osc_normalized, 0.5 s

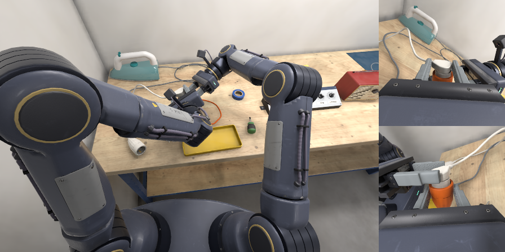R 503 15 159, -53 72 -44, 84 38 -39, 49. L 500 42 194, 92 25 -29, 36 -83 43, 46. Camera 46 0 628, 58 1 -82, 1 -100 0

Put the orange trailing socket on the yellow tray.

[-0.007, 0.006, 0.008, 0.000, -0.029, 0.020, 0.28, 0.012, -0.010, -0.007, 0.003, 0.007, -0.018, 0.35]
